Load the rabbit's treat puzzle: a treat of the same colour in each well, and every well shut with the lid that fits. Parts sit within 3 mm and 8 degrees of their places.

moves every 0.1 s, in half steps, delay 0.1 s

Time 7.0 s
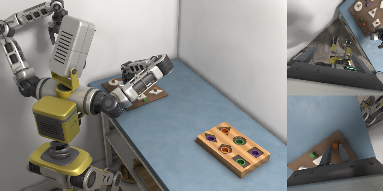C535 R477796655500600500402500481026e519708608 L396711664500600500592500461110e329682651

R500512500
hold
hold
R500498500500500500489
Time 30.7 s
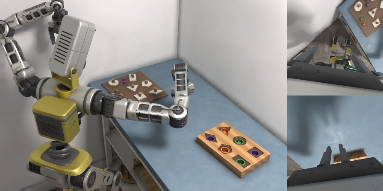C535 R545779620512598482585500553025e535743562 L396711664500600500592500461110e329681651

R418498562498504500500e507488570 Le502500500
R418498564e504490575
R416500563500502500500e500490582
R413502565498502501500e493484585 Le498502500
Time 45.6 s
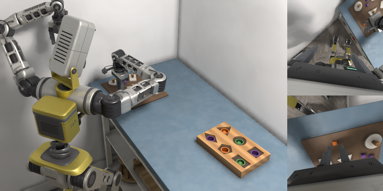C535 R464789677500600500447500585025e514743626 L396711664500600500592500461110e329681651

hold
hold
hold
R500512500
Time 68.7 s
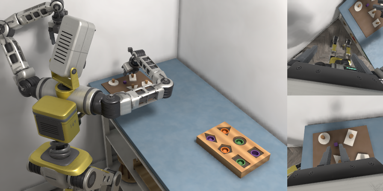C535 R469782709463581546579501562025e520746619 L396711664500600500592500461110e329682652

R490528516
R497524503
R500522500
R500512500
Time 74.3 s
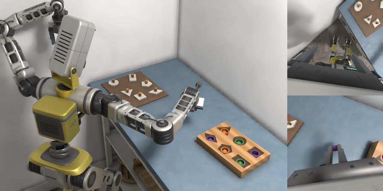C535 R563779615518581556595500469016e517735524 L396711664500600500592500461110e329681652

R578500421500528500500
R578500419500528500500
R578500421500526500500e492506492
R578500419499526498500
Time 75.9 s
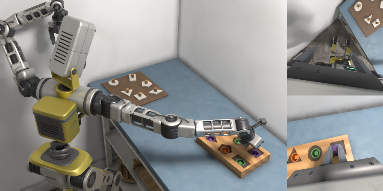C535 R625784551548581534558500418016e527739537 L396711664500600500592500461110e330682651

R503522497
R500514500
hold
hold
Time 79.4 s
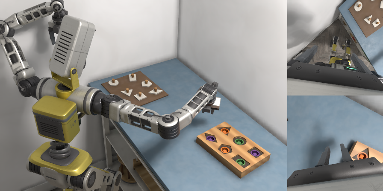C535 R576779612511589544597500477033e523736532 L396711664500600500592500461110e329682652

R435502578493462502500
R435502578491462502500
R435500578492464500500
R437500579492464500500
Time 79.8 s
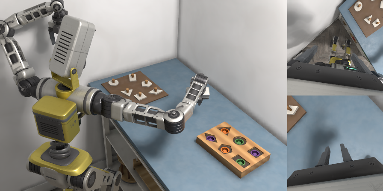C535 R560779632497592539600500508033e531739546 L396711664500600500592500461110e329682652

R437500577492464498500
R437500577494464499500
R437500577494464499500e517508581
R437500577492464498500e512504590
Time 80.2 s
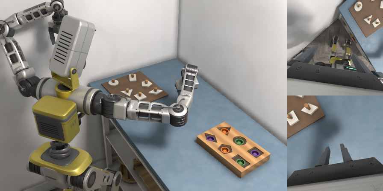C535 R546779649488594532594500535033e535742563 L396711664500600500592500461110e329682652

R437502577493462496500e506504590
R439502577493462496500
R439500577495464497500
R437500577495464495500
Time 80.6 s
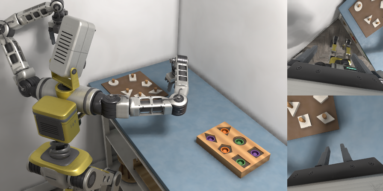C535 R534779664483596523582501558033e536743579 L396711664500600500592500461110e329682652

R439500577495464495500
R439500577495464495500
R439502577495464495500
R441502578496464493500
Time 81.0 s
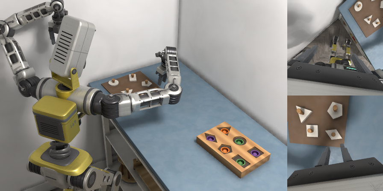C535 R519779683481597513560501580033e529742606 L396711664500600500592500461110e329682652

R439504579498466493500
R438506581500470494500
R442516576499478496500
R447524569499488498500
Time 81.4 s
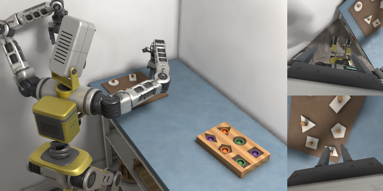C535 R506781700483598507541501591033e515740626 L396711664500600500592500461110e329682652

R465528547500494498500
R484530523
R496528507
R500524502
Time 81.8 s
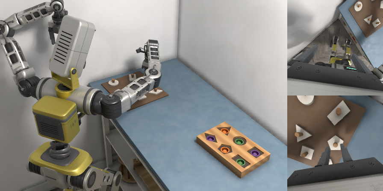C535 R501788707484599506538500592033e508742632 L396711664500600500592500461110e329682652

R500514500
hold
R500500500
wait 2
R500512500
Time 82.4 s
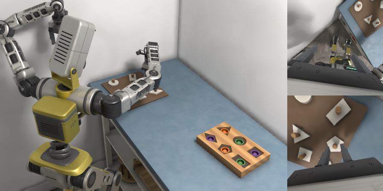C535 R501789707484598506538500592033e508743632 L396711664500600500592500461110e329682652

R498522500
R499526498
R499524498
R500520500
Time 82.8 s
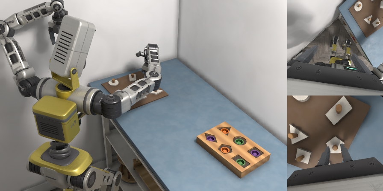C535 R501793707484598506538500592033e508745632 L396711664500600500592500461110e329682652

R500518500
hold
R500504500
hold
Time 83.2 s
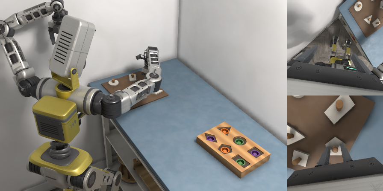C535 R501797707484598506538500592033e508747631 L396711664500600500592500461110e329682652

R500500500500500500479
hold
hold
hold
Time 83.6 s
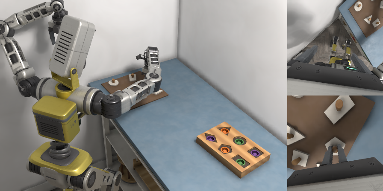C535 R501797707484598506538500592017e508747631 L396711664500600500592500461110e329682652

hold
R500500500500500500495
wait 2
R500478500500500500504
R503454497
R511430480
R522422462500502500500
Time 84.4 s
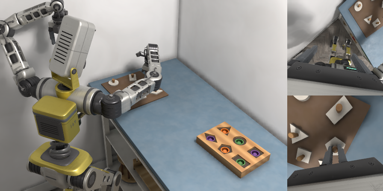C535 R502788705484599507538500592016e510743630 L396711664500600500592500461110e329682652

R536434439500508500500
R547456421498514501500
R553478412500522502500
R556492411500530502500
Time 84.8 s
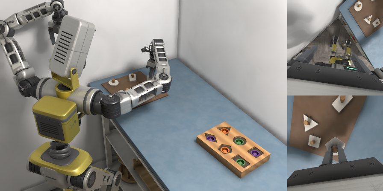C535 R511777689485598509548500588016e524740615 L396711664500600500592500461110e329682652

R554500410498536501500
R553500412498538500500
R553500412500538500500
R553500412500538500500
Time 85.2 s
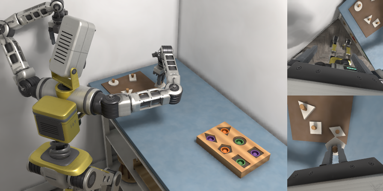C535 R522777672487598512568500574016e532741599 L396711664500600500592500461110e329682652

R553502412498538501500
R553500412498536501500
R553500412500536500500
R553500412500538500500
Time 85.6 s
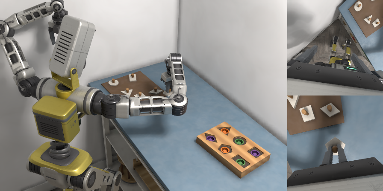C535 R535777650491598515588500548016e536742572 L396711664500600500592500461110e329682652

R555500413500538500500
R555500413498536500500
R553500412498536500500
R553500412500538500500
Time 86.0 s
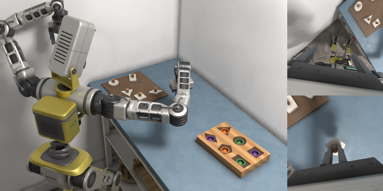C535 R547777631496598517598500522016e533740553 L396711664500600500592500461110e329682652

R553500412500538500500
R553500412500536500500
R553500412500536500500
R553500412498538500500e474498448
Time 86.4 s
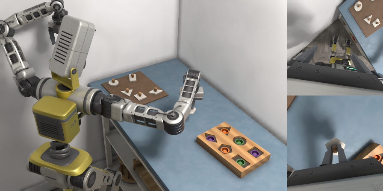C535 R557777614500598518600500497016e529738542 L396711664500600500592500461110e329682652

R553500412498538500500e474502456
R555500413500538500500
R556500411500538500500
R554500410500536500500
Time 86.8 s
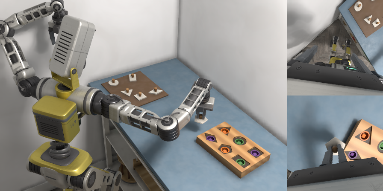C535 R570777592506598517594501465016e521737529 L396711664500600500592500462110e329682652

R554500410498536500500
R554500410498538500500e486504482
R554502410500536500500e489504487
R554508408500530500500
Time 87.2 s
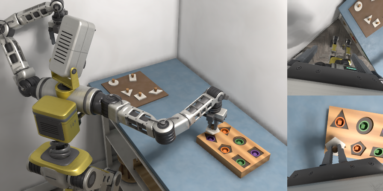C535 R580777575509598515582501443016e518737526 L396711664500600500592500461110e329682652

R550514416498522500500
R543520428499514498500
R528526454
R514528477
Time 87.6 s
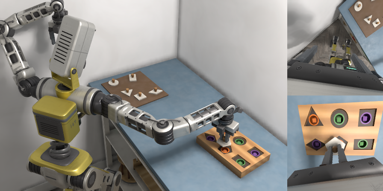C535 R591782557512598513573501431016e518737525 L396711664500600500592500461110e329682652

R504524493
R500520500
R500512502
R500504500
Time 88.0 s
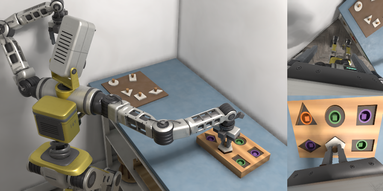C535 R592786556512598513573500432016e517737524 L396711664500600500592500461110e329682652

hold
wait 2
R500502500
R500506500
R500510502
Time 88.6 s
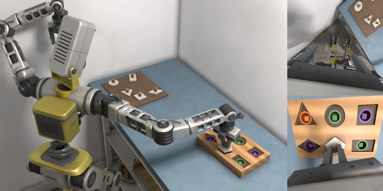C535 R591787556512598513573500432016e517737524 L396711664500600500592500461110e329682652

R500510502
R500510500
R500510500
R500508500
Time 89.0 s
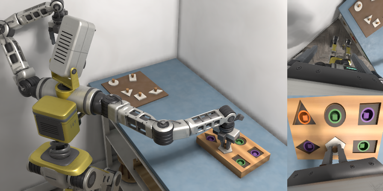C535 R591789556512598513573500432016e517737524 L396711664500600500592500461110e329682652

hold
hold
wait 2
R500500500500500500513
hold
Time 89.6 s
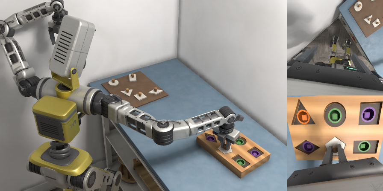C535 R591790556512598513573500432019e517737524 L396711664500600500592500461110e329682652

hold
hold
R500490500
R498470501e502504500
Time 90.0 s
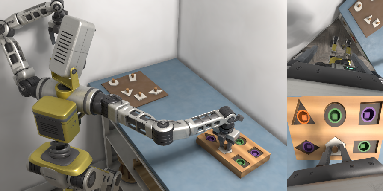C535 R591789556512598513573500432029e517737524 L396711664500600500592500461110e329682652

R483458518
R460456545
R440468565
R431482576
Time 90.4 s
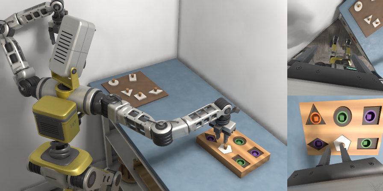C535 R584780565512598513573500432029e515736522 L396711664500600500592500462110e329682652

R429494579502498500500e492500492
R428500581502496500500e499508498
R428500581502496500500
R428500581502494500500
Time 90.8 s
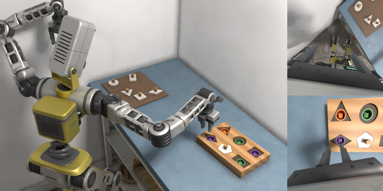C535 R568779582512598513574500433029e514737521 L396711664500600500592500461110e329681652

R429500579502494500504
R428500581502494500500
R428500581502492500500
R429500579502492500500e531508539
